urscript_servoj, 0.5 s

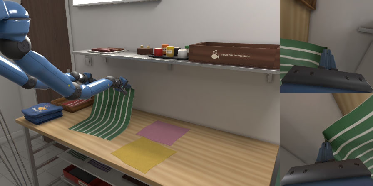R joints -2 39 54 -2 -24 -61, 863 -198 278, 93 1 -36, -33 45 -83, 2. L joints -9 40 51 -22 -24 -66, 861 120 276, 93 0 -36, 36 0 93, 2. Torso joints 799. Base. Camera -425 -1111 724, 80 51 -30, 53 -85 -2
servoj([-0.0273, 0.6774, 0.9344, -0.0409, -0.4134, -1.0613]) # right
rq_move(249) # right
servoj([-0.1652, 0.7008, 0.8853, -0.3808, -0.4164, -1.1587]) # left
rq_move(250) # left
set_torso([0.799])
set_base([0.000, 0.000, 0.0000])

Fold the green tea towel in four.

servoj([-0.0024, 0.5608, 1.0712, 0.1039, -0.4362, -1.2551]) # right
rq_move(253) # right
servoj([-0.1863, 0.5513, 1.0797, -0.3909, -0.4639, -1.1492]) # left
rq_move(255) # left
